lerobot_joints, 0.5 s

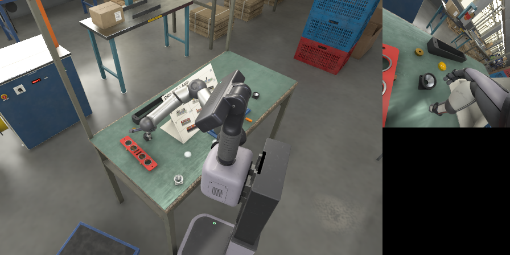R joints 113 38 45 100 -108 -80 130, 524 -227 867, 0 0 -100, 37 -93 0, 59, tips 13 3 105, 20 75 105, 6 75 105, -8 34 55. Torso joints 744. Base. Camera -35 533 1915, 26 -63 -74, -92 -40 1
{"j1.pos": 113.4, "j2.pos": 38.2, "j3.pos": 44.9, "j4.pos": 99.9, "j5.pos": -107.5, "j6.pos": -80.0, "j7.pos": 130.2, "grip.pos": 73, "thumb_x.pos": 12.6, "thumb_y.pos": 3.5, "thumb_z.pos": 104.6, "index_x.pos": 20.0, "index_y.pos": 74.7, "index_z.pos": 105.1, "middle_x.pos": 5.7, "middle_y.pos": 74.7, "middle_z.pos": 105.3, "ring_x.pos": -8.4, "ring_y.pos": 34.0, "ring_z.pos": 55.1, "t1.pos": 743.8, "forward.pos": 0.0, "left.pos": 0.0, "turn_left.pos": 0.0}

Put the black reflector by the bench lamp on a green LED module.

{"j1.pos": 105.9, "j2.pos": 30.0, "j3.pos": 48.3, "j4.pos": 79.5, "j5.pos": -95.6, "j6.pos": -87.1, "j7.pos": 137.3, "grip.pos": 73, "thumb_x.pos": 12.6, "thumb_y.pos": 3.6, "thumb_z.pos": 104.6, "index_x.pos": 20.0, "index_y.pos": 74.9, "index_z.pos": 105.1, "middle_x.pos": 5.7, "middle_y.pos": 74.8, "middle_z.pos": 105.4, "ring_x.pos": -8.4, "ring_y.pos": 33.9, "ring_z.pos": 54.5, "t1.pos": 743.4, "forward.pos": 0.1, "left.pos": 0.1, "turn_left.pos": 0.0}
